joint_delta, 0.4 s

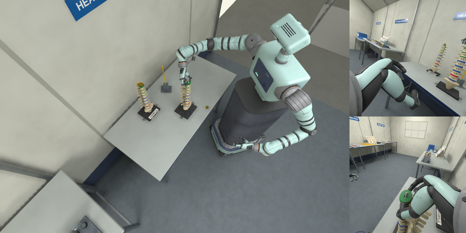R joints 58 48 -31 82 129 -88 32, 527 -133 1074, -42 47 -78, 76 65 -1, 21, tips 14 16 91, 14 61 92, 6 37 53. L joints -33 22 9 118 119 -43 -11, 296 269 873, 37 -85 -39, -93 -31 -20, 34, tips 13 -7 93, 13 -72 93, 5 -37 62. Torso joints 287. Base. Camera 771 593 2056, -8 -46 -89, -97 24 -4

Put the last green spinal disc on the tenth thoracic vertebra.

R526475490438556433445485t500504499i501495499m500500500 L501500500499500500500501t501500500i500500500m500500500 B500500500
